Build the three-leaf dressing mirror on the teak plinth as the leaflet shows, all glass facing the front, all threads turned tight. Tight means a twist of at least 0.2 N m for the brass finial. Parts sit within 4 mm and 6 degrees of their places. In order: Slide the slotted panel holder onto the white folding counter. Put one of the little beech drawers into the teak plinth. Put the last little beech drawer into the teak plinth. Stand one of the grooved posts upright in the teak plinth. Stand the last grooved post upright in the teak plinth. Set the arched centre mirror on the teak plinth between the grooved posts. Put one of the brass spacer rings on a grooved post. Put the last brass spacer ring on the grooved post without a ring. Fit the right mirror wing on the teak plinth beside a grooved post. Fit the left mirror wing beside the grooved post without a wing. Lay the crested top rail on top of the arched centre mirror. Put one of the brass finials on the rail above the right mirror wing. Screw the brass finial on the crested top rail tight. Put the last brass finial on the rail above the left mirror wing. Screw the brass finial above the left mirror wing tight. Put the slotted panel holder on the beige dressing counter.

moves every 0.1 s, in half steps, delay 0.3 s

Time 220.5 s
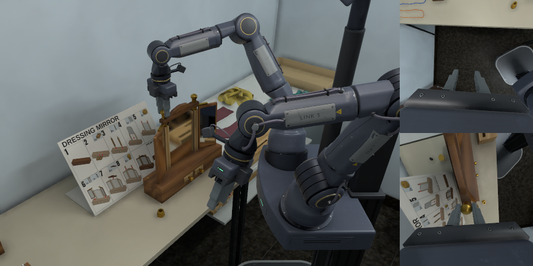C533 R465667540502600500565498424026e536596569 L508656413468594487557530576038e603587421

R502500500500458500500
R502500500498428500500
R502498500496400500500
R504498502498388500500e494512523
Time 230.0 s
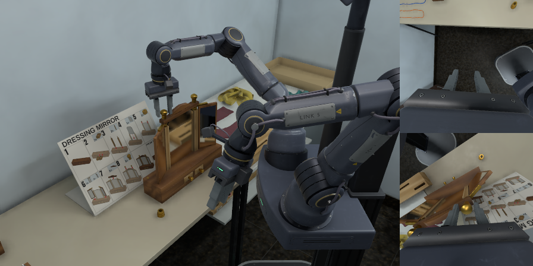C533 R465667541502600500417502445036e526615588 L508656413468594487557530576038e603587421

R502500500498390500485
R502498500498418500500
R504498500500448500500
R504498500500474500500
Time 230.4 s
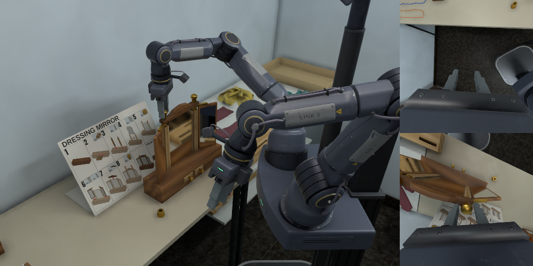C533 R465667541502600500488500401036e523621590 L508656413468594487557530576038e603587421

hold
hold
hold
hold
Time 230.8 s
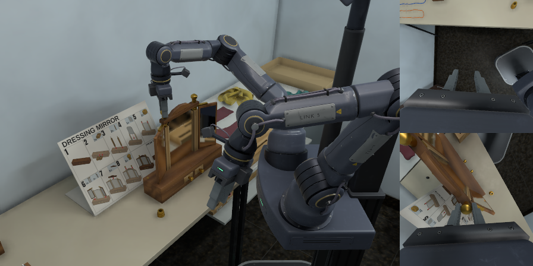C533 R465667541502600500531500405026e522623591 L508656413468594487557530576038e604587421

R502498500500524500500e498502500
R502498500500550500500
R502498500502580500500
R502498500502602500500e509478491
R502498500504616500500
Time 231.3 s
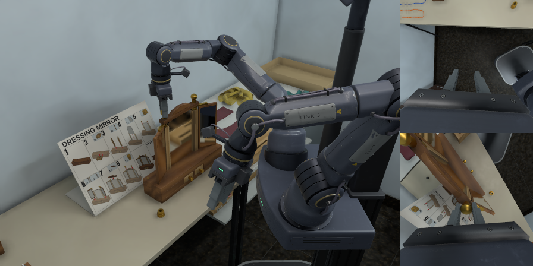C533 R465667541502600500525500403026e522623591 L508656413468594487557530576038e604587421

R502498502504618500500
R502498502504618500500e511478489
R504498500504616500500
R504498500504618500500
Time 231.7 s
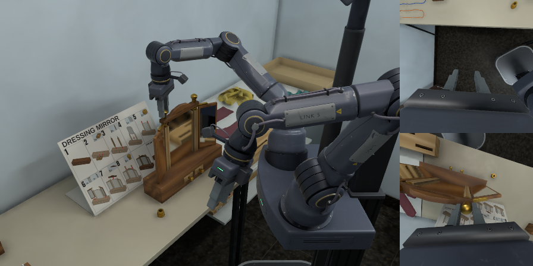C533 R465667541502600500456501410026e524619589 L508656413468594486557530576038e603587421

R502498500504618500500e511478485
R502498500502618500500
R502498500502618500500
R502498500502616500500e509482485
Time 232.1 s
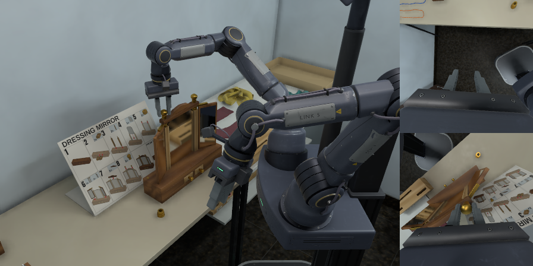C533 R465667541502600500403502475026e527613587 L508656413468594486557530576038e603587421

R502498500504618500500
R502498500504618502500
R502498500504618502500e511482485
R502498500502620502500
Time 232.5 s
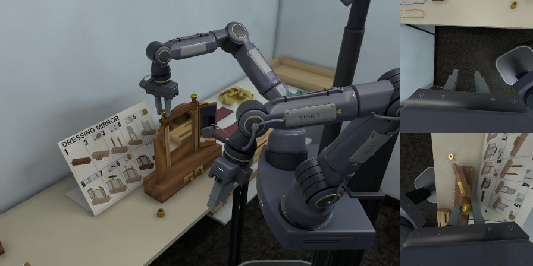C533 R465667541502600500419502558026e529609584 L508656413468594486557530576038e603587421

R502500502502616502500
R502500502504616500500
R502500500504618500500e505486484
R502498500504618500500
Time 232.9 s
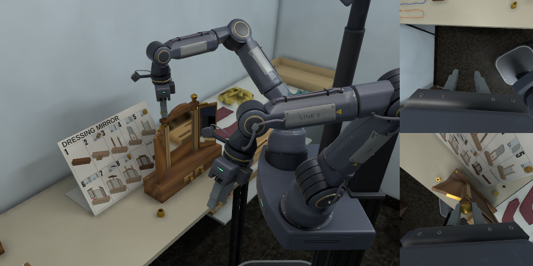C533 R465667540502600500493500600026e532605580 L508656413468594486557530576038e603587421

R502498500502618500500
R502498500502614500500
R504498500504616500500e505490486
R504498500504616500500
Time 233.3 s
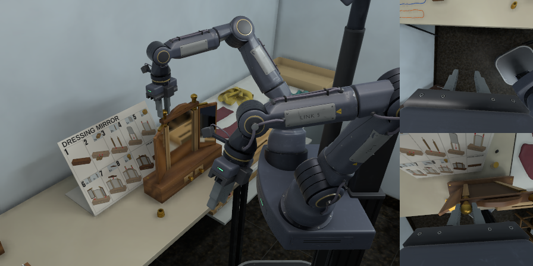C533 R465667541502600500573498569026e533601576 L508656413468594486557530576038e603587421

R502498502502618500500
R502498502502618500500
R502498500504612500510
R502498500502582500500e503496490
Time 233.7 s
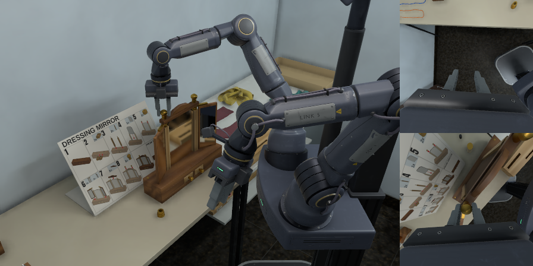C533 R465667541502600500599498490026e535598573 L508656413468594486557530576038e603587421

R502498500502552502500
R502498502502526502500
hold
hold
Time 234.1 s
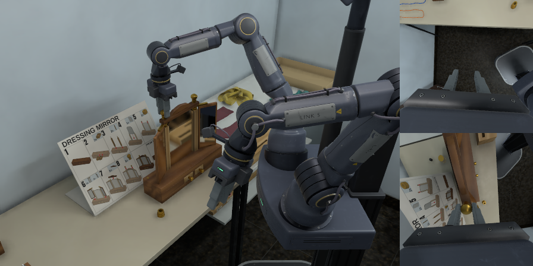C533 R465667541503600500564498423026e536596569 L508656413468594487557530576038e603587421

hold
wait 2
R502500500500494500500
R502500500498486500500
R502498500498474500500
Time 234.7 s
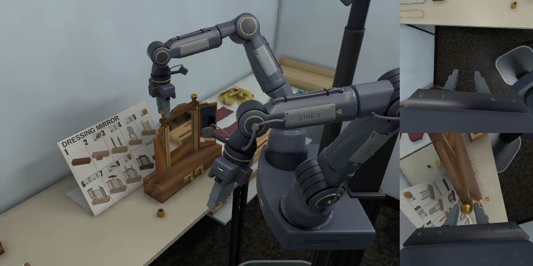C533 R465667541502600501555499416036e536596568 L508656413468594487557530576038e603587421

R502498502500460500500
R502498500500430500500
R502498500498400500500e494512519
R502500500496388500500
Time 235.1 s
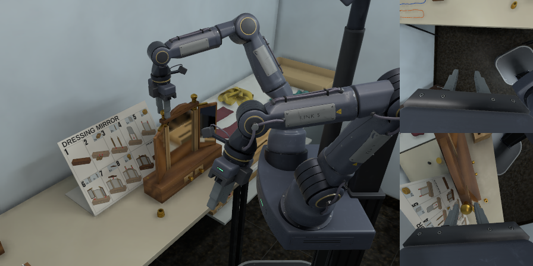C533 R465667541502600500564499423036e536596569 L508656413468594487557530576038e603587421

R502500502498388498500
R504498500498384500500
R502498500498384500500e492514521
R502500502498384500500
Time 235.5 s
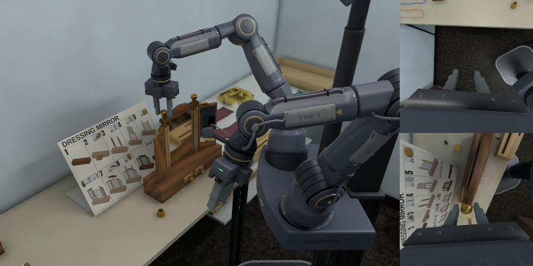C533 R465667541502600500597498477036e535598572 L508656413468594487557530576038e603587421

R502500502498386498500
R502498500498384498500
R502498500498388500500e490518519
R502500500496386500500
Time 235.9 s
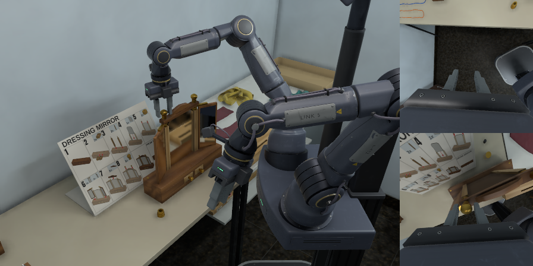C533 R465667541502600500580498559036e534601576 L508656413468594487557530576038e603587421

R502500500498386500500
R502498500498384500500
R504498500498384500500e488522517
R502498500498384500500
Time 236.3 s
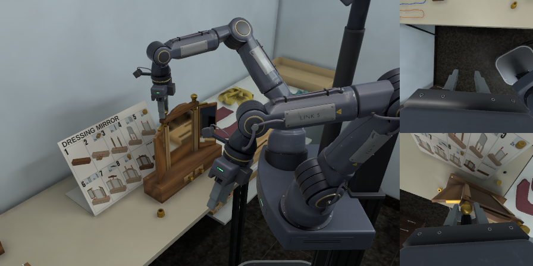C533 R465667541502600500508500600036e532604580 L508656413468594487557530576038e603587421

R502500502498384500500
R502498500498386500500
R504498500498386498500e485524515
R502500500498386500500
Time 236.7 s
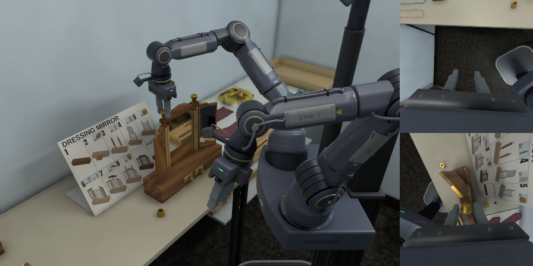C533 R465667541502600500429501571036e530608583 L508656413468594487557530576038e604587421

R502500500498386500500
R502498500498386500500e485526513
R502498500498384500500
R502500502498386500500
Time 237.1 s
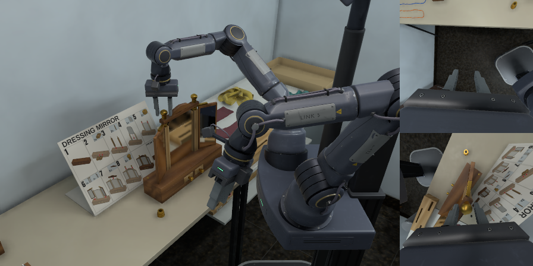C533 R465667541502600500400502492036e528613586 L508656413468594487557530576038e604587421

R504500500498386500500e487526511
R502498500498386500500
R502498500498390500485
R502498500498416500500e488520505
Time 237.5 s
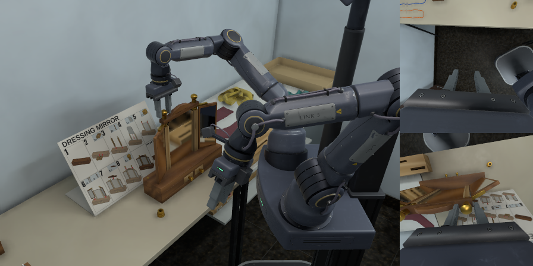C533 R465667541502600500441502419036e525618589 L508656413468594487557530576038e603587421

R502500500498450500500
R502500500500476500500
R502498500500494500500
hold
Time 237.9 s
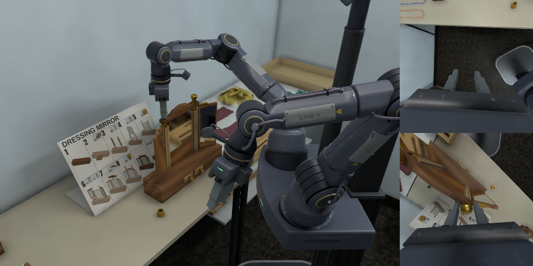C533 R465667541502600500512500401036e522622591 L508656413468594487557530576038e603587421

R502498500500500500500
hold
hold
R504498500500524500495
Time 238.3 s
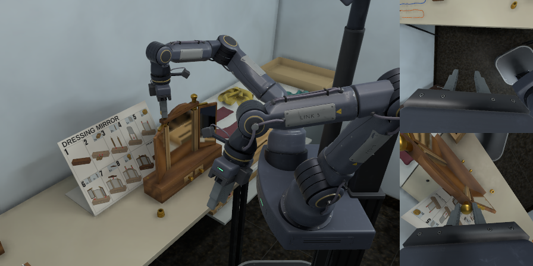C533 R465667541502600500523500403026e522623591 L508656413468594487557530576038e604587421

R504500500502550500500
R502500500502576500500e505486493
R502500502502598500500
R502500502502606500500
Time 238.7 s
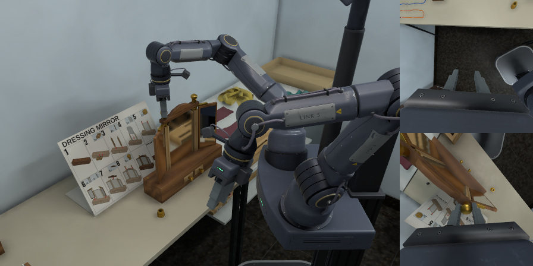C533 R465667541502600500511500401026e522623591 L508656413468594486557530576038e604587421

R502500500504608500500e509478489
R502500500504610500500
R502498500504610500500e509480487
R502498500504608500500
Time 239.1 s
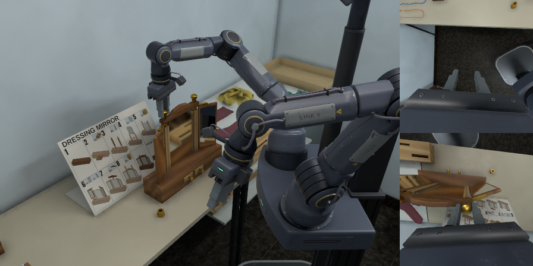C533 R465667541502600499443501418026e525618589 L508656413468594486557530576038e603587421

R502498500502608500500
R504498500502606500500e509482487
R504498500502610500500
R502498500502610500500
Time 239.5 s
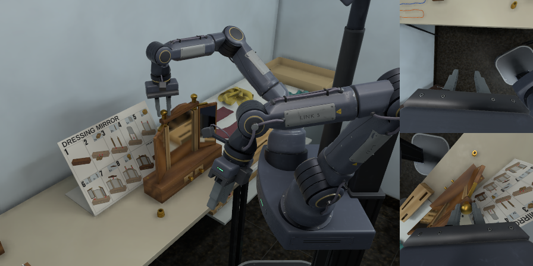C533 R465667541502600500401502485026e527614587 L508656413468594486557530576038e603587421

R502498500502610500500
R502498500502608500500e505486487
R502498500504610500500
R502498502504610500500
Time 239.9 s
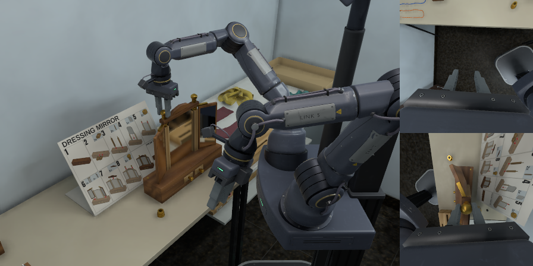C533 R465667541502600500427502569026e530608583 L508656413468594486557530576038e604587421

R502500500504608502490
R502500500504608502500e509486487
R502498502502608502500
R502498502502610500500
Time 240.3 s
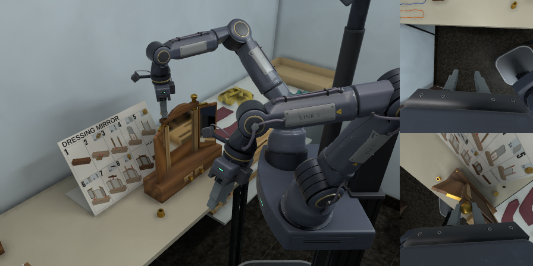C533 R465667540502600500501500600026e532604579 L508656413468594486557530576038e603587421

R502498502504606500500
R502498500504602500500
R504498500504594500500e501494488
R504498500502588500500
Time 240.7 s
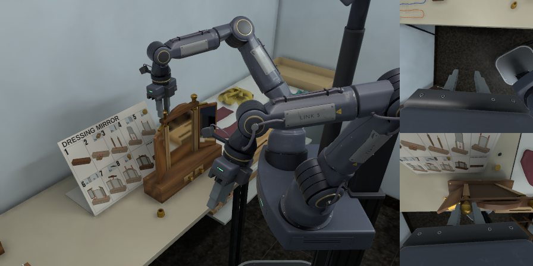C533 R465667541502600499566499575025e533602577 L508656413468594486557530576038e603587421

R502498502502582498500
R502498502502578498500
R504498500502574500500
R504498500502574500500
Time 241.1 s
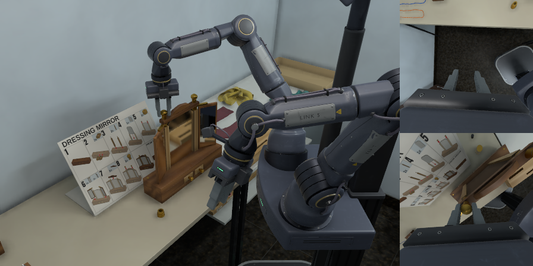C533 R465667541501600500599499516025e535600574 L508656413468594487557530576038e603587421

R502498502502568500500
R502498502502566500500
R502498500502560500500
R502498500500538500500e498500500
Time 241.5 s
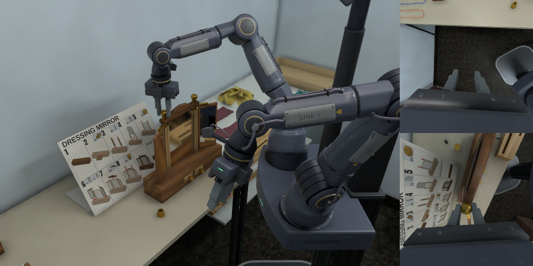C533 R465667540502600500593498463026e536598571 L508656413468594487557530576038e604587421

hold
hold
hold
R504500502500502500513
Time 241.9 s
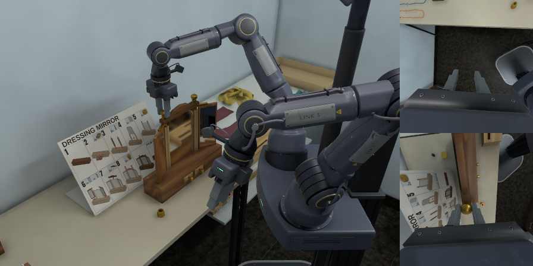C533 R465667541502600500575498434025e536597570 L508656413468594487557530576038e603587421

hold
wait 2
R502498500
hold
hold
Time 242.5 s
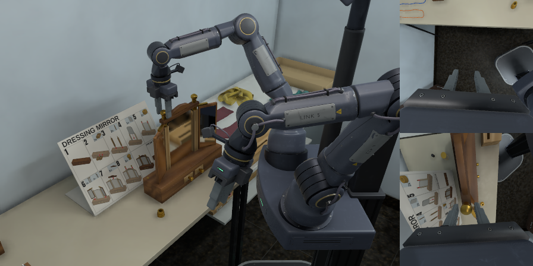C533 R465668541502600500575498434038e536597570 L508656413468594487557530576038e604587421

hold
R502474500 L504504526500504500540
R504446502 L505510554502508500540
R507420507 L506516586502514500540
R516412517 L508520610504518502540
R536432545 L509522620506520501540
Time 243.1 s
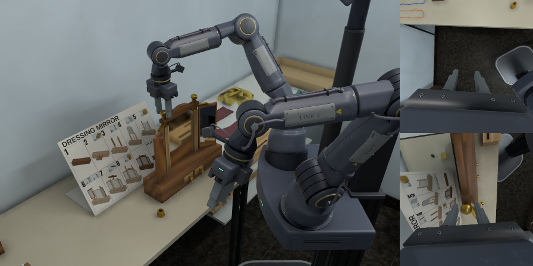C533 R465666541503600500575498433038e536597570 L508657415468594487558530576038e604587421

R559456573 L510524626506524499540
R577474591 L510524626506528499532
R581482595502500502500 L509524624506528499500
R583486595507500505500 L509522622506530499500
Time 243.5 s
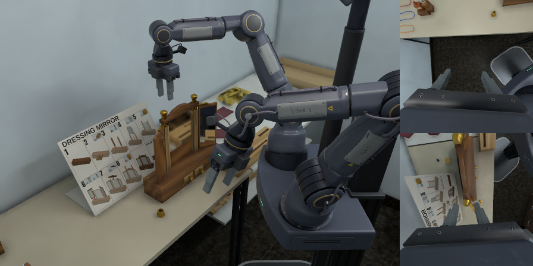C533 R469649545502600500575499434038e542593570 L509661436467594493567529569078e601587418

R585490595511500507500 L507524622508530499500
R587492592515500509500 L509524622508532497500
R587492592517500510500 L509524622508534497500
R587492592517500512500 L509522620508534499500
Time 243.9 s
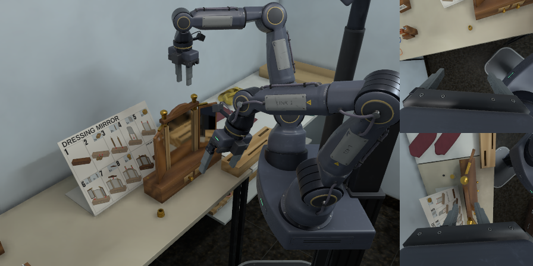C533 R485645565500600502575501434038e563588575 L511666463467594503580526554110e588586415

R587492590517500512500 L511522619508532497500
R587492588517502512500 L513522619506534497500
R587494588515502513500 L513526619506536497500
R578494579513500511500 L516528613506534495500
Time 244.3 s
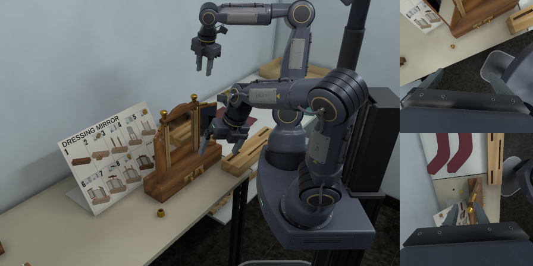C533 R504644586491599513574515435038e587585571 L512672489471594515591523534110e565586418

R571492572513500507500 L521532615506534495500
R551494552509500505500 L524534610506534495500e421538578
R535496533e516502480 L528536608505534493500e427544581
R520498516 L534542605503534494500e438546588
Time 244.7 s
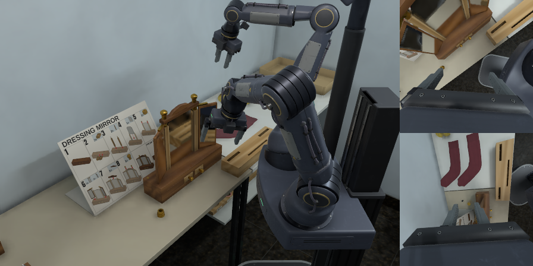C533 R522643605482595524572529437038e606587563 L515677515479594525598519511110e543590431

L539544601504532496500e450548591
L545550600501532494500
L549552594501530494500
L554556589499530494500
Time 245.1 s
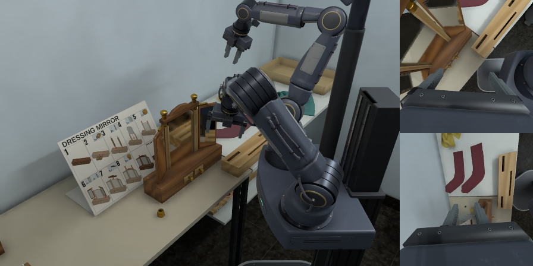C533 R530642613480594527571533438038e610588559 L521686539491594532598514486110e528599449

L558558585499530494500
L562562581499528494500
L563564575497524494500
L569566570497524494500
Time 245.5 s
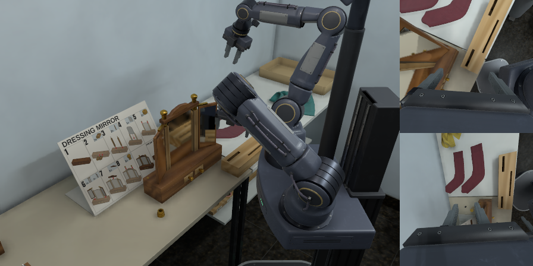C533 R530642613480594528571533438038e610588559 L532697560503595532593509464110e520611470

L568568566497522494500
L559572555498518496500
L546572540498514498500
L528560523498508498500e511556537
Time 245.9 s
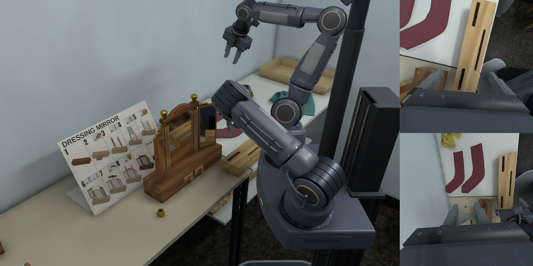C533 R530642613480594528571533438038e610588559 L547714579515595527583503444110e523630495

L515542513500504500500
L504520504
hold
hold
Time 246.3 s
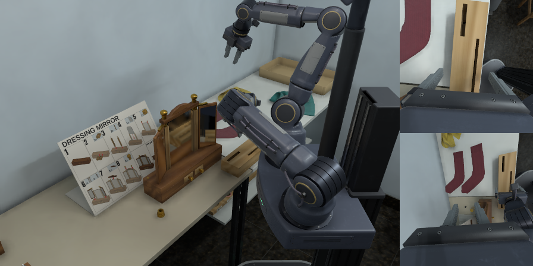C533 R530642613480594528571533438038e610588559 L556727587519595524578500437110e526640504

hold
hold
hold
L502496498
R502498496
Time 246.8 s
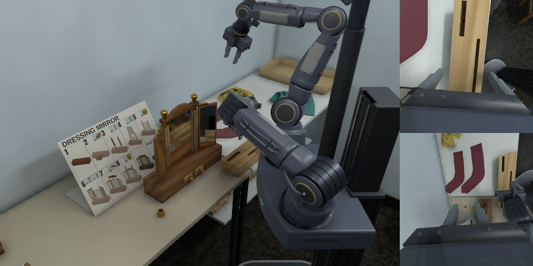C533 R530642613480594528571533438038e610587559 L556730588519595524577501437110e526642505

hold
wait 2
L506518501
L509538507
L511550511500500498500
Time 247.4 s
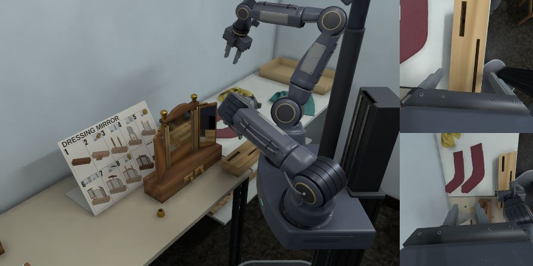C533 R530642613480594528571533438038e610587559 L556730588519595524577501437110e526642505

L513552513
L511544511500500500500
L509534507
L504520504
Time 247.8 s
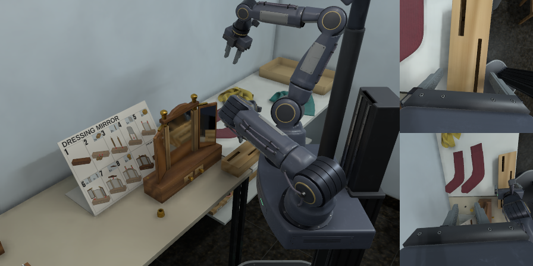C533 R530642613480594528571533438038e610587559 L557737590520595524577500437110e527647507

hold
L502498498
hold
L502498498500500500460
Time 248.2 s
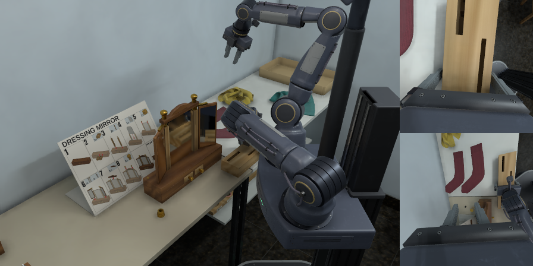C533 R530642613480594528571533438038e610587559 L559744592520595524577500437110e530652510

L502498498500500500460
L502498498500500500460
L502498498500500500460
L502498498500500500460
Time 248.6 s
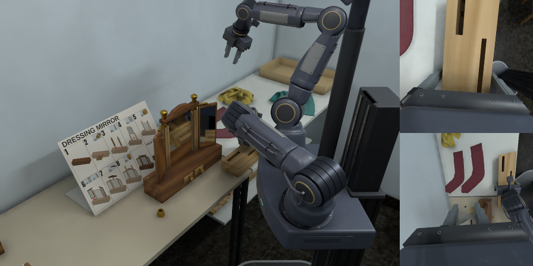C533 R530642613480594528571533438038e610587559 L559744592520595524577500437110e530652510

L502498498500500500490
L502498498500500500490
L502498498500500500490
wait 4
L502482496
L497470488
L477468470
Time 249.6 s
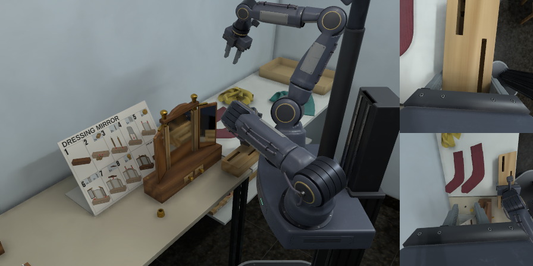C533 R530642613480594528571533438038e610587559 L559744592520595524577500437090e530652510

L457472444
L445482431
L441488427
L443492427e450488438
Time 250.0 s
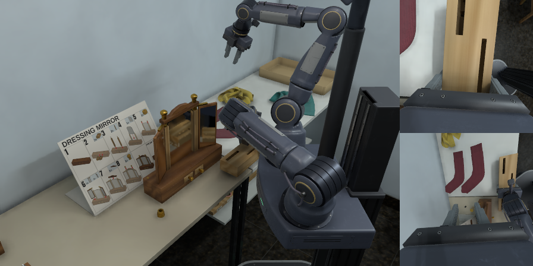C533 R530642613480594527571533438038e610588559 L556741587520595523577500436090e527649508

L443492427e452490434
R502498498 L443492427500500500500e458490436
L439492425e462488433
L443494429
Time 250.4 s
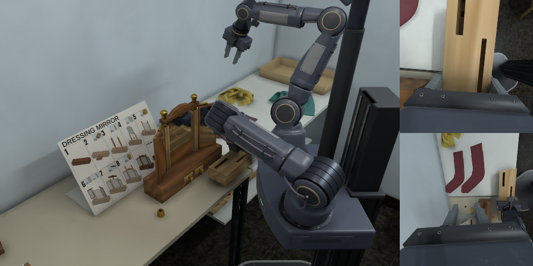C533 R530642613480594527571533438038e610588559 L544740571520595524577500436090e516644494

L443494427
L441494427
L441492429
L441492429
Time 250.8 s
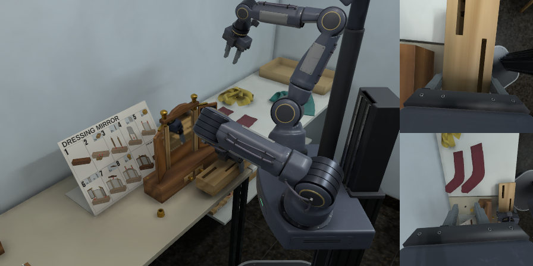C533 R530642613480594527571533438038e610588559 L531740556520595524577500436090e507641479

L441494431
L446494435500500500500
L452496442
L469506465
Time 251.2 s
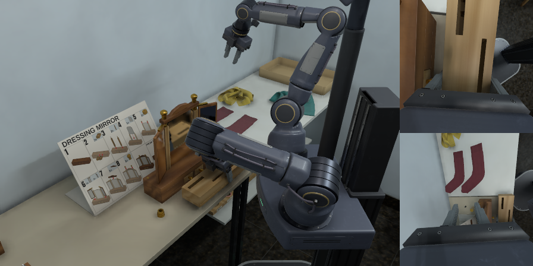C533 R530642613480594527571533438038e610588559 L518740541520595524577500436090e502641463

L483516486
L496516498
L500506500
L502500500
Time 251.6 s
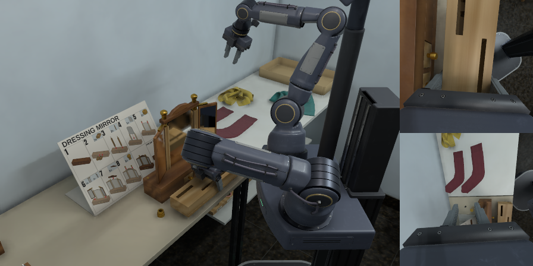C533 R530642613480594528571533438038e610588559 L509742531520595524577500436090e499642452

hold
hold
hold
L502492498500500500500
